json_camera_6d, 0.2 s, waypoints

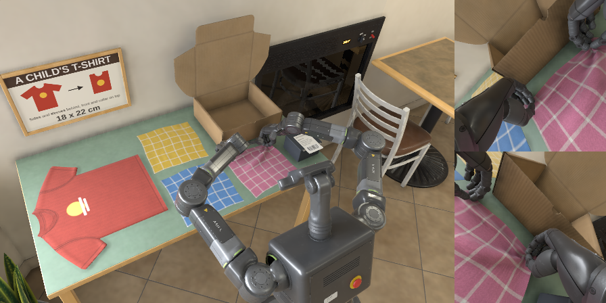R 181 -29 1653, -4 70 71, -67 -55 50, 1, tips 17 47 117, 21 60 122, 4 66 123, -12 68 122, -28 70 109. L 11 36 1578, -4 70 71, 31 68 -66, 1, tips 17 -46 117, 20 -60 123, 4 -65 123, -12 -68 122, -28 -70 109. Base. Camera 1157, 4 -70 -71
{"right": {"position": [0.181, -0.029, 1.653], "rotation": [-0.745, 0.451, -0.492, -0.666, -0.552, 0.502], "gripper": 0.001, "thumb": [0.017, 0.047, 0.117], "index": [0.021, 0.060, 0.122], "middle": [0.004, 0.066, 0.123], "ring": [-0.012, 0.068, 0.122], "little": [-0.028, 0.070, 0.109]}, "left": {"position": [0.011, 0.036, 1.578], "rotation": [0.949, -0.194, 0.248, 0.312, 0.684, -0.659], "gripper": 0.001, "thumb": [0.017, -0.046, 0.117], "index": [0.020, -0.060, 0.123], "middle": [0.004, -0.065, 0.123], "ring": [-0.012, -0.068, 0.122], "little": [-0.028, -0.070, 0.109]}, "base": [0.000, 0.000, 0.000]}

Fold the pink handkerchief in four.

{"right": {"position": [0.182, -0.028, 1.654], "rotation": [-0.746, 0.453, -0.489, -0.665, -0.551, 0.504], "gripper": 0.000, "thumb": [0.016, 0.045, 0.120], "index": [0.021, 0.058, 0.123], "middle": [0.004, 0.063, 0.122], "ring": [-0.012, 0.063, 0.122], "little": [-0.028, 0.065, 0.109]}, "left": {"position": [0.010, 0.037, 1.579], "rotation": [0.949, -0.193, 0.250, 0.313, 0.682, -0.661], "gripper": 0.000, "thumb": [0.016, -0.046, 0.119], "index": [0.020, -0.057, 0.123], "middle": [0.004, -0.062, 0.123], "ring": [-0.012, -0.062, 0.122], "little": [-0.028, -0.064, 0.109]}, "base": [0.000, 0.000, 0.000]}
